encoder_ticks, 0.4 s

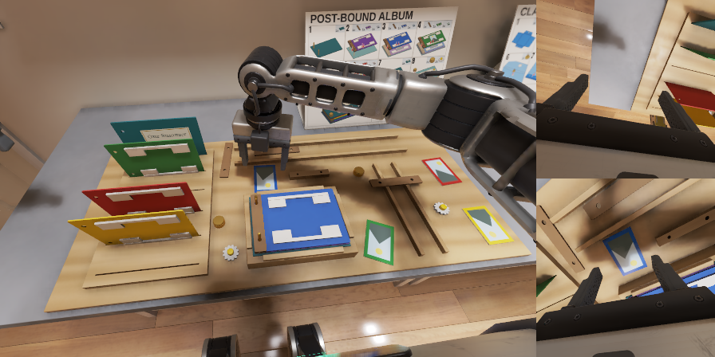R joints 76 18 -83 85 -104 91 82, 468 -44 74, 0 -1 -100, -28 -96 0, 78. L joints 106 72 -97 89 -85 99 16, 434 435 215, 0 0 -100, -1 -100 0, 110. Torso joints 398. Base. Head -7 52. Camera 115 -9 464, 61 -8 -79, -12 -99 0
2910,2256,1102,3013,866,3086,2982,78,3252,2869,949,3062,1080,3171,2233,110,398,0,0,2048,1968,2638

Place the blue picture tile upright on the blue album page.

2916,2260,1093,3016,872,3079,2842,78,3252,2869,949,3062,1080,3171,2233,110,398,0,0,2048,1968,2638
